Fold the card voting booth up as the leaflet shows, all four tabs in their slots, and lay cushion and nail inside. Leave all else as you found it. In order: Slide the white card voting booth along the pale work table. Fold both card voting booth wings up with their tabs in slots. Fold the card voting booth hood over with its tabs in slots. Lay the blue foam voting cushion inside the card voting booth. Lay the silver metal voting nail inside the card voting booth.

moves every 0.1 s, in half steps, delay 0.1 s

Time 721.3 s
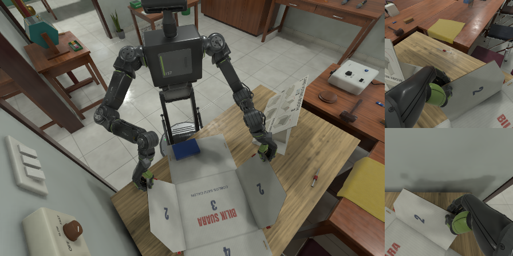C555 R452690310533586461408521468000t517549617i520562623m504562622r487567622l472569609e399657380 L567690335487586451403479489000t518451616i521438623m504438622r488432621l473430609e560678424

R560482515496508513500t502519490i500478492r500493500 L439482487502494486500t502482490i499522492m500508498r500508500l500508500
R545488510496506511500t502520489m500493499l500494500 L457488490502494488500t502481490i500522492m500508498r500508500l500507500
R525494508t502522487i497478491m500493498r500496500l500496500 L476494496t503478488i501522491m500509497r500505500l500505500
R509498505499500502500t501521488i496479492m500493498r500497500l500497500 L491498501501500498500t503480489i500521492m501508498r500504500
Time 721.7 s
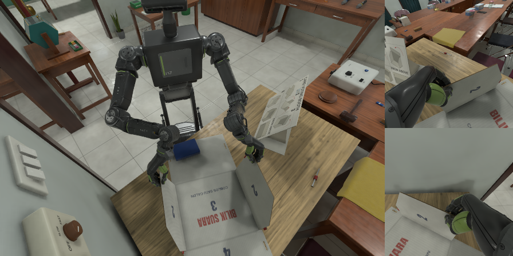C555 R462687312524587458405513472000t518548619i521560624m504560623r487560622l472562609e411656378 L558687333497587451402488484000t519453619i526441624m504441623r488441622l472439609e553676418

R499500502t501518491i499481493m501494498r500497500 L497498501t500481490i494518493m501506498l500503500
Rt503519490i504481493m501493498 Lt498478487i492519492m501506498r500505498
Rt504524485i502478490m501492497r501494498 Lt501475485i497522490m500508497r501506497
Rt503527483i499476489m500490496r501494497l500498500 Lt503473483i499524489m500510496l500502500
